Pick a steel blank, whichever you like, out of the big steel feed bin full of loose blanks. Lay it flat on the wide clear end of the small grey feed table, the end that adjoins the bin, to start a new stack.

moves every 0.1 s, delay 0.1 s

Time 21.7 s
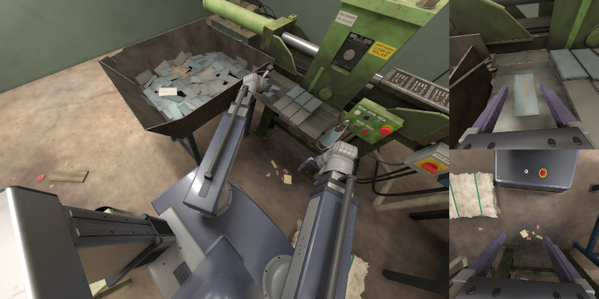C560 R596675310500600500433500574080e584613288 L564646434563553557567500426070e516613374

L477473478509500490500
L480478481507500492500
L487486488504500495500
L494493494
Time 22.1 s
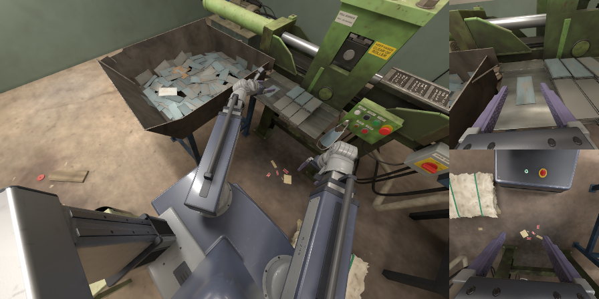C560 R596675310500600500433500574080e584613288 L556638427568540561567500426070e507613364

hold
hold
L500499500
hold
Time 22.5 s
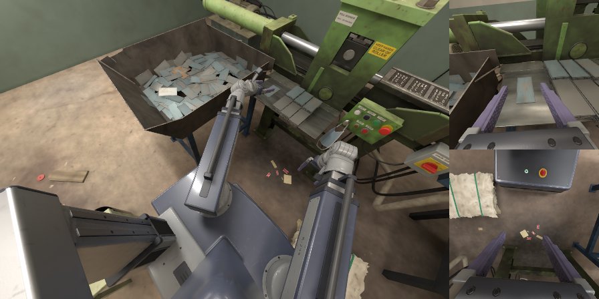C560 R596675310500600500433500574080e584613288 L556638426568540561567499426070e507613364

hold
hold
hold
hold
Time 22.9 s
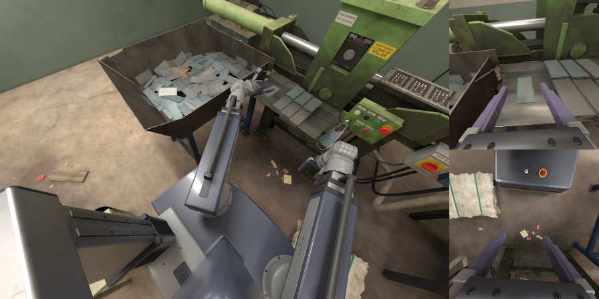C560 R596675310500600500433500574080e584613288 L555638426568540561567499426070e507613364

done
